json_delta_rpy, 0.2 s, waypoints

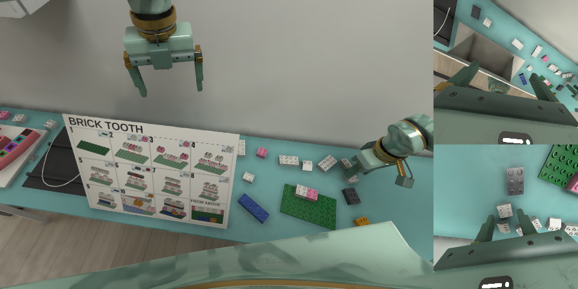R 308 -485 51, 0 0 -100, -8 100 0, 48. L 464 36 326, 0 0 -100, 0 -100 0, 110. Base. Head -9 57. Camera 115 -11 622, 53 -8 -84, -15 -99 0

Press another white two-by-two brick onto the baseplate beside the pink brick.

{"right": {"position": {"x": -0.8, "y": -1.0, "z": -14.5}, "rotation": {"roll": 0.0, "pitch": 0.0, "yaw": -0.5}}, "left": {"position": {"x": 0.1, "y": 0.1, "z": -0.1}}}
